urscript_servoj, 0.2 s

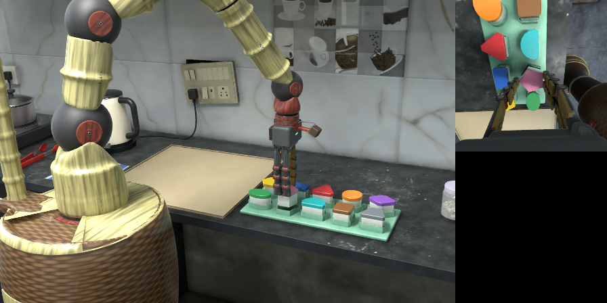R joints 30 14 39 91 0 36 -124, 494 -265 95, 0 1 -100, -100 -7 0, 57. Torso joints 257. Camera -730 -866 709, 79 51 -35, 53 -85 -5
servoj([0.5225, 0.2425, 0.6829, 1.5949, 0.0073, 0.6230, -2.1654])
rq_move(145)
set_torso([0.257])

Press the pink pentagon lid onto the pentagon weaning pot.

servoj([0.5207, 0.2557, 0.6914, 1.5909, 0.0072, 0.6049, -2.1636])
rq_move(164)
